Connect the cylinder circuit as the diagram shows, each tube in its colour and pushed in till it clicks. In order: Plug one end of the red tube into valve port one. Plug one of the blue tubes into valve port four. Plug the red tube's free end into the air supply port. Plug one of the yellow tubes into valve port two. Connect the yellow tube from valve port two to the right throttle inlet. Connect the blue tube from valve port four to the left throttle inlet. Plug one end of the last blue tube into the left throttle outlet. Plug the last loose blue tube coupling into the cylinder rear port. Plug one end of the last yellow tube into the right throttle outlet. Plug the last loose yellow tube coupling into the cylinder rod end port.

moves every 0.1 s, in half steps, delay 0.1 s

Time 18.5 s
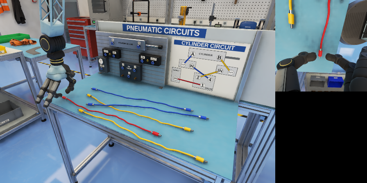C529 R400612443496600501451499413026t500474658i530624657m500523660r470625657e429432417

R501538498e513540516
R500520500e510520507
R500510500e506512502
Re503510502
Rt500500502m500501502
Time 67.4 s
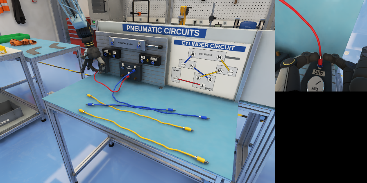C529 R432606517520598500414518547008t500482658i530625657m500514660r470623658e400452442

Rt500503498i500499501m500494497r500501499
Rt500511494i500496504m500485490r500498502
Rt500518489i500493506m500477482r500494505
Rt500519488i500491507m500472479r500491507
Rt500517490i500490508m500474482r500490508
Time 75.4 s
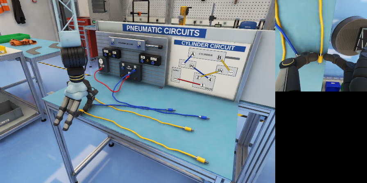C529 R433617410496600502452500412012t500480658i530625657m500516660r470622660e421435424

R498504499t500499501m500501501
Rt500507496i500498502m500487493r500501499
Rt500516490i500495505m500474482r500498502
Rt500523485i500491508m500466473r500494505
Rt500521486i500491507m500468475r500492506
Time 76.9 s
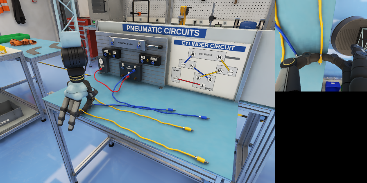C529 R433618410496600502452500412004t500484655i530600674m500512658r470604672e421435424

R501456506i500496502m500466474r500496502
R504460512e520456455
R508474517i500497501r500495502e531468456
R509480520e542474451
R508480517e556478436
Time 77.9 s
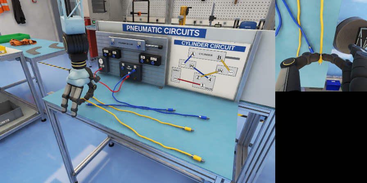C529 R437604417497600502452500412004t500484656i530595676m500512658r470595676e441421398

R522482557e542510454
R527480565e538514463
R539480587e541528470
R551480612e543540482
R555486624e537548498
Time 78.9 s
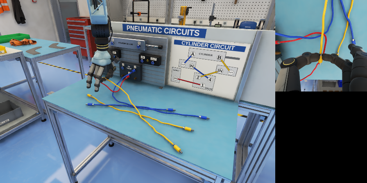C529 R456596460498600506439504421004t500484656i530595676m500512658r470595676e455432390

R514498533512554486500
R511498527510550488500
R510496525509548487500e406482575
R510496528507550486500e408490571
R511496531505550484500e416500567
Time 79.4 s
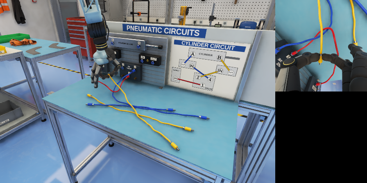C529 R460596469513598513411518458004t500484656i530595676m500512658r470595676e435426408

R512498529504550483500e416508567
R512500529502552482500
R513500535500556481500t500523486m500465473
R516500541500558481500
R523504549498558482500
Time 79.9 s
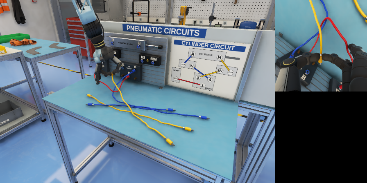C529 R463595477531595507405531502004t500484656i530595676m500512658r470595676e415428424

R529506555497554483500
R527506554496538488500t500523484m500463471
R525504545
R516500527
hold
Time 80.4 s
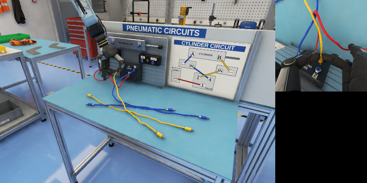C529 R470596489541591491416542535004t500485657i530595676m500512659r470595676e408441434

hold
hold
hold
R502494504
R505488508
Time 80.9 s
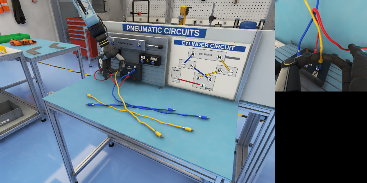C529 R471596490542591491416542535004t500485657i530595676m500512659r470595676e409442435

R505490510
R505498508
R505504508
R506506506
R506504506
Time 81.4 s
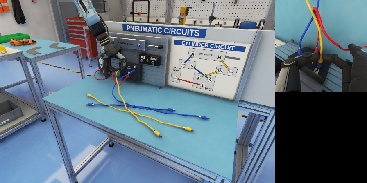C529 R472595492542591491416542535004t500485657i530595676m500512659r470595676e409442434

R505502508
R507500512
R507498514
R508498517
R507498514
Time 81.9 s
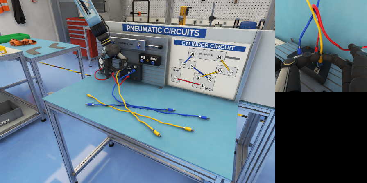C529 R473595494542591491416542535004t500485657i530595676m500512659r470595676e411444435

R505500508
R502500504
R501500503
hold
hold
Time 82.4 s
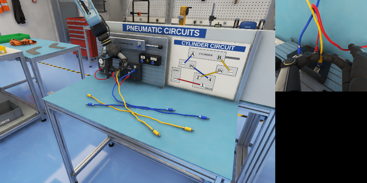C529 R473595494542591492416542535004t500485657i530595676m500512659r470595676e411444435

R499500502t500521486i500503499m500466474r500503499
R498498499t500510493i500514493m500481487r500514492
Rt500497500i500519489m500501498r500523486
Rt500493501i500521487m500508500r500519488
Rt500492501i500519487m500510500r500516489
R499500497501502498500t500493501m500509501r500511491
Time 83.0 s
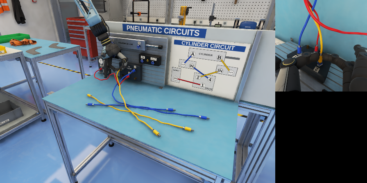C529 R473595494542591492416542535009t500482657i530612667m500514659r470614665e410444435

R497504493509506494500t500497501i500507494m500504501r500507494
R495508490518510490500i500503497m500500501
R493504493514508493500t500501500r500503497
hold
R501500498m500499500
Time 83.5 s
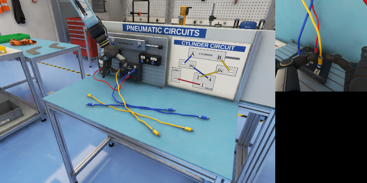C529 R472596493545589497420542543021t500477658i530624657m500521660r470622660e404442437

R501502498500500500500r500504496
hold
hold
Rt500503500m500496500r500503497
Rt500505500m500495500
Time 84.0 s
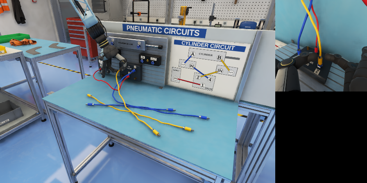C529 R472596493546589497420542543020t500477658i530625657m500521660r470622660e403442437

Rm500495500r500503497
Rt500504500m500495500
Rt500503500m500495500
Rt500499500m500495500
Rt500499500m500499500
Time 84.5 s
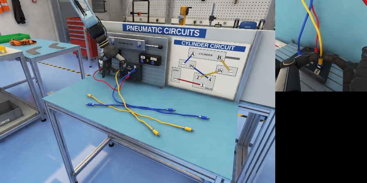C529 R472596493546589497420542543009t500482658i530625657m500514661r470621660e403442437

Rt500506496i500497503m500489493r500502498
Rt500514492i500493506m500479486r500498501
Rt500518488i500493506m500473480r500495504
Rt500519488i500492506m500472479r500493505
Rt500519489i500492506m500472480r500495504
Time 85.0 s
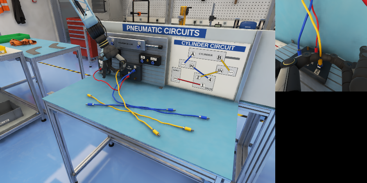C529 R472596493546589497420542543002t500484656i530619661m500510658r470615665e403442437

Rt500516491i500492506m500475483r500496503
Rt500519489i500492505m500472480
R499498502t500521487i500492505m500468476
R498498503t500523485i500492505m500465472
R500498512i500492505
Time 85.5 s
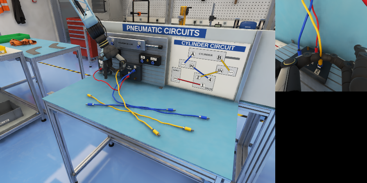C529 R472596493546589497420542543001t500485656i530608669m500510659r470608670e403442437

R506498520i500492505r500499500
R514498530i500494503
R518500538
R518500538r500496502
R518498538t500523485i500498501r500494504
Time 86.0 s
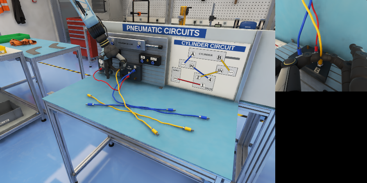C529 R473596494546589496421543544001t500486656i530598675m500510658r470607671e405444437

R515500529
R505498515
R501500506i500498500r500499500
R497500501i500499500r500502499
R497500498
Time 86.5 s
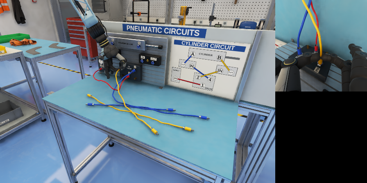C529 R473596494546589498421542544001t500486656i530595676m500510658r470601674e403443437

R495500497r500499500
R494500494r500501499
hold
Rm500465471r500498501
hold
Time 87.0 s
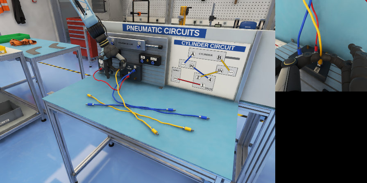C529 R473596494546589497420542544000t500486657i530595676m500509659r470603673e403442437

hold
R496502495t500521486i500503499m500468475r500501499
R498502496t500509494i500514493m500484488r500511493
R497500498t500494501i500524486m500506499r500520487
R498500499t500489502i500522486m500514501r500520486
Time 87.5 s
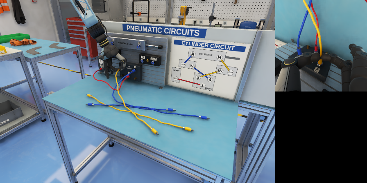C529 R472596494545589497420542543001t500485657i530599675m500509659r470602673e404442437

Rt500488502i500517487m500516501r500514489
R498498499t500490501i500507494r500507494
R487480494t500496500i500505496m500504501
R474462485i500504496
R461450460t500501500
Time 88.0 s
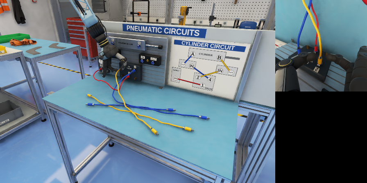C529 R471595494545589497420542543028t500473658i530621660m500525660r470622660e403441437

R463454433500502500500t500501500i500502498m500499500
R483466405501512503500
R507480387499524504500
R528490377499536509500
R538492377501546513500
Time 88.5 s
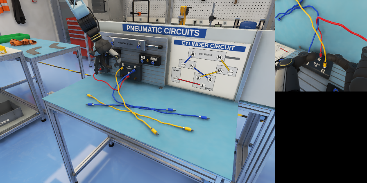C529 R466585476544590495423541549026t500474658i530625657m500524660r470624657e397426430

R542492381503552514500
R541494386504558512500
R538496394504558512500
R538496401506558513500
R541496405508558513500
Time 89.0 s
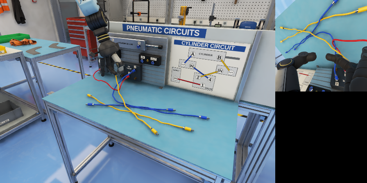C529 R474583446530594481449532580026t500474658i530625657m500524660r470624657e412419418

R540498406510558511500
R539496408511558509500
R539496411512558508500
R542496413512556508500
R544498411510556507500
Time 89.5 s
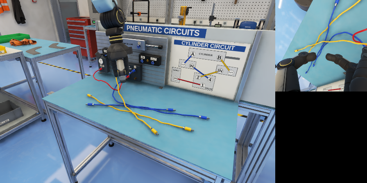C529 R484583423511597480492521597026t500474658i530625657m500524660r470624657e429415403

R546498411511556505500
R549498410513558502500
R556498410514558500500
R563498407514556500500
R573498407513554499500
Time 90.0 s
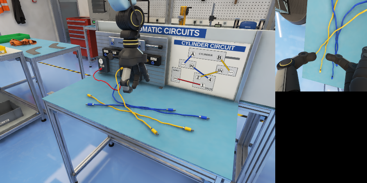C529 R495582401500599488540511591026t500474658i530625657m500524660r470624657e443413384

R580498407513552499500
R579498413511544498500
R573500421508536495500
R562500435505526496500
R550500449504518498500
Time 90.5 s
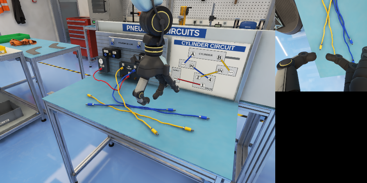C529 R514582378499600499574502567026t500474658i530625657m500524660r470624657e455415365

R531500468
hold
hold
hold
hold
